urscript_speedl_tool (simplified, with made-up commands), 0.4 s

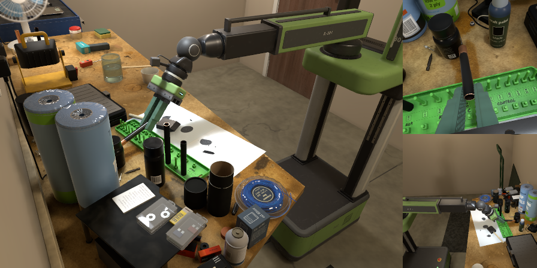R -145 508 765, -46 76 -46, -71 0 71, 15. Camera 572, 2 57 82, 100 -3 0

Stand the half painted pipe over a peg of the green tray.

speedl(in_tool([0.069, 0.000, -0.080, 0.00, 0.03, 0.00]), a=5)
rq_move(254)
